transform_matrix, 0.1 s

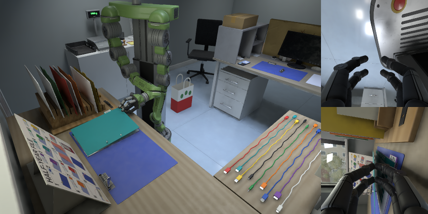R 487 183 915, 93 -36 -12, -16 -9 -98, 0, tips 18 -5 146, 18 6 146, -18 6 145, -18 -6 145. L 42 226 404, -33 10 -94, -26 -97 -2, 29, tips 18 23 146, 18 -22 147, -18 -22 147, -18 22 147. Base. Camera 1228 860 1576, -73 -41 -55, -49 87 1
right matrix: -0.338 -0.163 0.927 0.487 -0.930 -0.095 -0.355 0.183 0.146 -0.982 -0.120 0.915; gripper: 0.000; thumb: 0.018 -0.005 0.146; index: 0.018 0.006 0.146; middle: -0.018 0.006 0.145; ring: -0.018 -0.006 0.145
left matrix: 0.907 -0.256 -0.334 0.042 -0.234 -0.967 0.105 0.226 -0.350 -0.017 -0.937 0.404; gripper: 0.029; thumb: 0.018 0.023 0.146; index: 0.018 -0.022 0.147; middle: -0.018 -0.022 0.147; ring: -0.018 0.022 0.147
base: 0.000 0.000 0.000

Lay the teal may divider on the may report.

right matrix: -0.346 -0.321 0.882 0.487 -0.924 -0.046 -0.379 0.183 0.162 -0.946 -0.281 0.910; thumb: 0.018 -0.007 0.146; index: 0.018 0.007 0.146
left matrix: 0.907 -0.256 -0.334 0.042 -0.234 -0.966 0.106 0.226 -0.350 -0.018 -0.936 0.404; thumb: 0.018 0.023 0.147; index: 0.018 -0.023 0.147; middle: -0.018 -0.023 0.147; ring: -0.018 0.023 0.147
